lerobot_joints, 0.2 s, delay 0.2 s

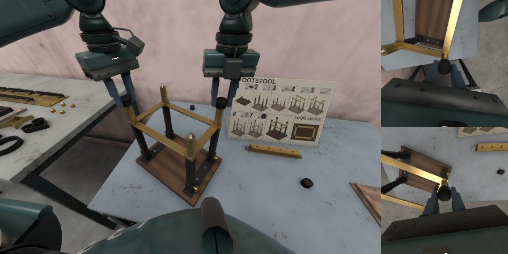R joints 133 15 -113 88 132 -84 55, 430 -30 307, 0 0 -100, 14 -99 0, 31. L joints 120 53 -93 106 114 -105 -62, 405 236 307, 0 0 -100, -89 46 0, 30. Torso joints 275. Base. Head 8 42. Camera 112 12 490, 74 10 -67, 14 -99 0
{"right_j1.pos": 133.0, "right_j2.pos": 14.6, "right_j3.pos": -112.7, "right_j4.pos": 88.0, "right_j5.pos": 131.8, "right_j6.pos": -84.2, "right_j7.pos": 54.7, "right_grip.pos": 28, "left_j1.pos": 119.8, "left_j2.pos": 52.8, "left_j3.pos": -92.7, "left_j4.pos": 105.8, "left_j5.pos": 113.6, "left_j6.pos": -104.8, "left_j7.pos": -61.6, "left_grip.pos": 28, "t1.pos": 275.1, "forward.pos": 0.0, "left.pos": 0.0, "turn_left.pos": 0.0, "pan.pos": 7.9, "tilt.pos": 41.9}

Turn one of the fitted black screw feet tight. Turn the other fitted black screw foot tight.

{"right_j1.pos": 138.4, "right_j2.pos": 12.1, "right_j3.pos": -120.4, "right_j4.pos": 88.0, "right_j5.pos": 138.6, "right_j6.pos": -79.8, "right_j7.pos": 107.4, "right_grip.pos": 23, "left_j1.pos": 115.6, "left_j2.pos": 52.9, "left_j3.pos": -87.6, "left_j4.pos": 105.7, "left_j5.pos": 112.0, "left_j6.pos": -107.2, "left_j7.pos": -118.0, "left_grip.pos": 22, "t1.pos": 275.8, "forward.pos": -0.1, "left.pos": 0.0, "turn_left.pos": 0.0, "pan.pos": 7.9, "tilt.pos": 41.9}
